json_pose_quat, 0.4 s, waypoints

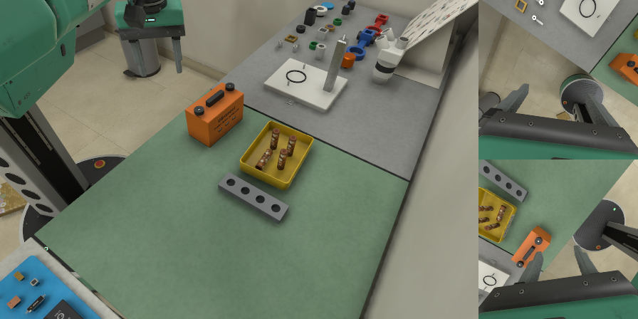R 441 -19 237, -1 0 -100, -92 -39 1, 60. L 479 404 304, 0 0 -100, 0 -100 0, 110. Camera 686 -494 582, -10 62 -78, 98 19 3
{"right": {"position": [0.441, -0.019, 0.237], "rotation": [0.004, 0.834, -0.551, -0.002], "gripper": 0.060}, "left": {"position": [0.479, 0.404, 0.304], "rotation": [0.002, 1.000, 0.000, -0.001], "gripper": 0.110}}

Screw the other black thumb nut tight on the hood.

{"done": true}
